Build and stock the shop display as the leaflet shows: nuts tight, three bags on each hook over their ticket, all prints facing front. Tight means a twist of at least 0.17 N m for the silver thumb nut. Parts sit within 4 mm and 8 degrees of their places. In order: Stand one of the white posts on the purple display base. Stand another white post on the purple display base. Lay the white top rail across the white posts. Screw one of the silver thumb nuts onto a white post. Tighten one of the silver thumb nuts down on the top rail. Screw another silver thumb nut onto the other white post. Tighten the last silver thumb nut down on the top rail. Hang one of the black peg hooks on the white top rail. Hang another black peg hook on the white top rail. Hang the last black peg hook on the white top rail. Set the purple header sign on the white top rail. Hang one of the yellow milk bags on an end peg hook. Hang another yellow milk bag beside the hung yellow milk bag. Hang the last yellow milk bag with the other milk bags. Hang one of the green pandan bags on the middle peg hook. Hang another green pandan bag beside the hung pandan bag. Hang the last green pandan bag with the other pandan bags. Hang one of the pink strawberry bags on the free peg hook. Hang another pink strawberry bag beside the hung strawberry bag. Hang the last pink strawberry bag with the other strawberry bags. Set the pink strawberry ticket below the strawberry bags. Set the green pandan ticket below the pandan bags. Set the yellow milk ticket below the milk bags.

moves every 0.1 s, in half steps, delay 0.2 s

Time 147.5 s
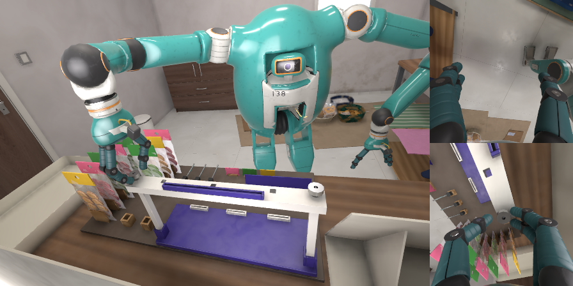C531 R440568347499600499461499408030t500476645i512523647m488523646e431518421 L647678444500600499400500502126t500575645i512426647m488426647e691559452

R500500500502392500500
R498500500502392500500
R498500500502392500500
R498500498502390500500
R500500498502390500500e502498498
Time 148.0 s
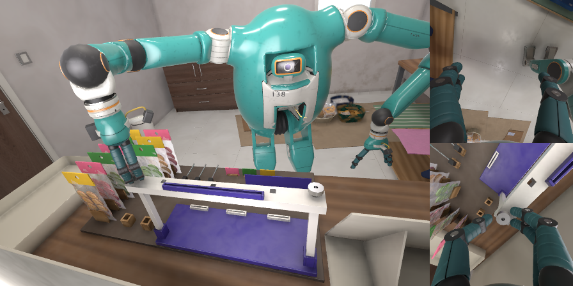C531 R440568347499600499557500418030t500476645i512523647m488523646e431518421 L647678444500600499400500502126t500575645i512426647m488426647e691559452

R500500498502392500500
R498498498500392498500
R500502500502392498500
R500502500502392500500
R500500498500392500500e500496500
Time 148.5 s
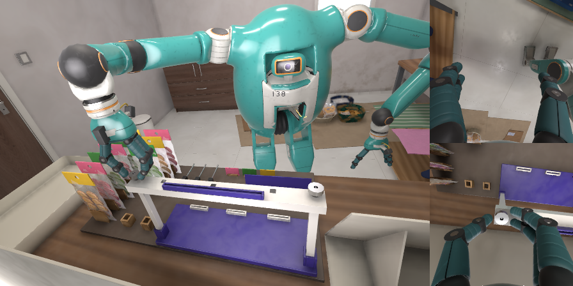C531 R439568347500600500600500505030t500476645i512523647m488523646e432519421 L647678444500600499400500502126t500575645i512426647m488426647e691559452

R500498498500392500500
R502498498500392500500
R502502500502390500500
R502502500502400500500t500504501i500495500m500496501
R500500500500420500500
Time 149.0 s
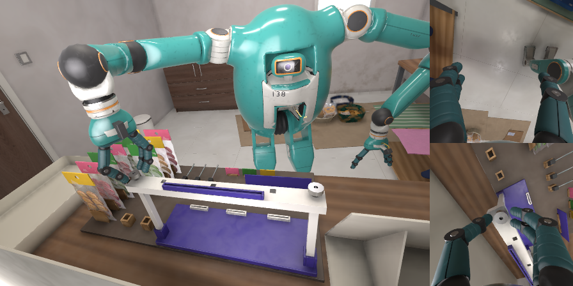C531 R440568346500600499548501587030t500476645i512523647m488523646e432520420 L647678444500600499400500502126t500575645i512426647m488426647e691559452

R500498500500456500500t500504500i500494500m500496500
R500500500500508500500t500506500i500494500m500494500
R500500500500556500500t500506500i500494500m500494500e502492500
R500500500500588500500t500503500i500494500
R498498500498602502500t500499500i500500499m500494500
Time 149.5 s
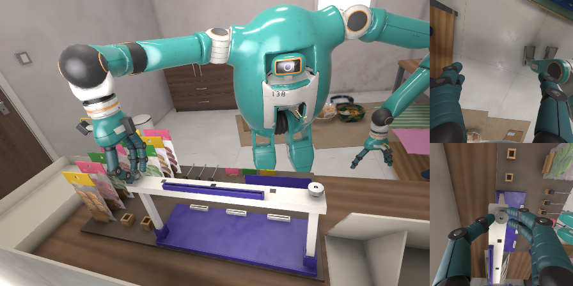C531 R440568346500600499532501595017t500482646i512516647m488516647e432520420 L647678444500600499400500502126t500575645i512426647m488426647e691559452

R500502502498608502500t500505498i500496498m500497499
R500500502498608500500t500513495i500492497m500493497
R498500502498608500500t500520492i500488496m500490495e498494504
R498500502498610500500t500520491i500486495m500488494
R500500502498610500500m500487495
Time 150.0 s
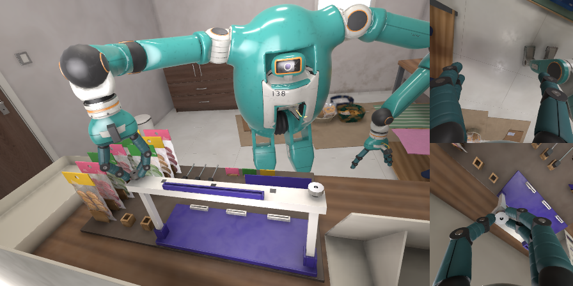C531 R439568347499600499597501526014t500483646i512514647m488514647e432519421 L647678444500600500400500502126t500575645i512426647m488426647e691559452

R500500502498608500500t500518492
R500498502500608500500
R502498502500608500500m500487495e502492500
R502500500498610500500
R502500500498610500500
